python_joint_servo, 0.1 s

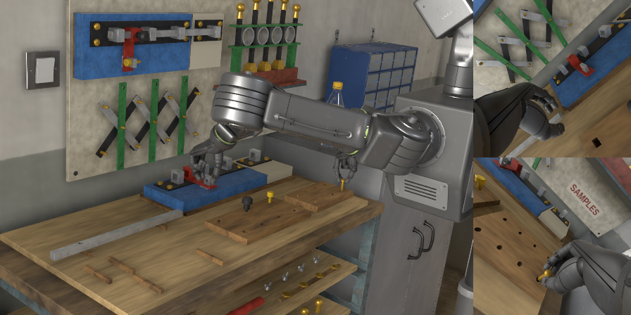R joints 98 75 -123 138 31 -60 82, 421 -252 69, 3 0 -100, 100 1 3, 9, tips 12 27 104, 21 47 106, 5 49 105, -8 34 53, -18 33 48. L joints 113 52 -124 115 58 -54 76, 541 209 136, 0 -1 -100, -100 0 0, 27, tips 13 -20 104, 20 -59 105, 6 -59 105, -8 -33 55, -18 -33 50. Torso joints 703. Base. Camera -391 1265 636, 60 -74 -30, -76 -64 9
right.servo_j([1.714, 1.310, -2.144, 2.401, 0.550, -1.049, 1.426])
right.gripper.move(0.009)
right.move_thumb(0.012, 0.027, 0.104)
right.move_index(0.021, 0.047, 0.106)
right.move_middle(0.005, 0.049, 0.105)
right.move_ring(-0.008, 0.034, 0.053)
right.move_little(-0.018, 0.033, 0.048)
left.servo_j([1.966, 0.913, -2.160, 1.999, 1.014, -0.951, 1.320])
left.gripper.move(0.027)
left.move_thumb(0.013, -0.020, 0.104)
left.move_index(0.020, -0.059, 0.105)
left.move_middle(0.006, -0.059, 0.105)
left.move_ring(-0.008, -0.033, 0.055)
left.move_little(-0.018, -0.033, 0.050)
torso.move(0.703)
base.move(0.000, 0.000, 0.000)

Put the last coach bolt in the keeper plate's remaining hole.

right.servo_j([1.801, 1.297, -2.078, 2.369, 0.727, -1.073, 1.326])
right.gripper.move(0.000)
right.move_thumb(0.014, 0.036, 0.102)
right.move_index(0.019, 0.041, 0.104)
right.move_middle(0.005, 0.044, 0.103)
right.move_ring(-0.008, 0.034, 0.051)
right.move_little(-0.017, 0.033, 0.047)
left.servo_j([1.966, 0.912, -2.160, 1.997, 1.015, -0.950, 1.320])
